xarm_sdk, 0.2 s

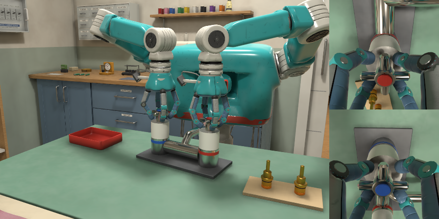R 475 -84 125, -1 0 -100, -53 85 0, 38, tips 0 -26 123, 26 0 123, 0 26 123, -26 0 123. L 515 69 127, 0 1 -100, -86 -50 -1, 34, tips 0 23 123, 24 0 123, 0 -24 123, -24 0 123. Base. Camera 1262 230 338, -91 -35 -23, -36 93 0
right.set_servo_cartesian([474.6, -84.1, 124.6, 179.8, -0.4, -148.2])
right.set_gripper_position(258)
right.move_thumb(0.0, -25.5, 122.7)
right.move_index(26.2, 0.0, 122.8)
right.move_middle(0.0, 26.1, 122.8)
right.move_ring(-26.1, 0.0, 122.8)
left.set_servo_cartesian([515.4, 68.9, 126.5, -179.6, 0.2, -59.7])
left.set_gripper_position(228)
left.move_thumb(0.0, 23.2, 123.1)
left.move_index(24.0, 0.0, 123.3)
left.move_middle(0.0, -24.1, 123.3)
left.move_ring(-24.0, 0.0, 123.3)
base.move(0.0, 0.0, 0.0)

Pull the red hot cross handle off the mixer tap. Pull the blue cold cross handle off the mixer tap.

right.set_servo_cartesian([474.9, -84.2, 124.8, 179.8, -0.5, -148.2])
right.set_gripper_position(209)
right.move_thumb(0.0, -21.5, 122.7)
right.move_index(22.2, 0.0, 122.8)
right.move_middle(0.0, 22.1, 122.8)
right.move_ring(-22.1, 0.0, 122.8)
left.set_servo_cartesian([515.5, 68.9, 126.8, -179.7, 0.2, -59.7])
left.set_gripper_position(167)
left.move_thumb(0.0, 18.2, 123.0)
left.move_index(19.1, 0.0, 123.3)
left.move_middle(0.0, -19.1, 123.3)
left.move_ring(-19.0, 0.0, 123.3)
base.move(-0.1, 0.0, 0.0)
